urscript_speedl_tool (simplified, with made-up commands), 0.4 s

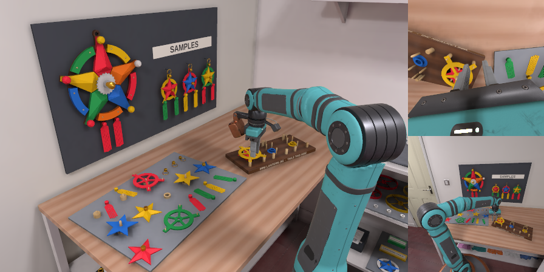R 200 609 1098, 1 100 0, -47 1 -88, 29. Camera 708, 0 44 90, 100 1 0

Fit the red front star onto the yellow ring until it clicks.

speedl(in_tool([-0.046, 0.234, -0.001, -0.01, -0.01, 0.50]), a=5)
rq_move(187)
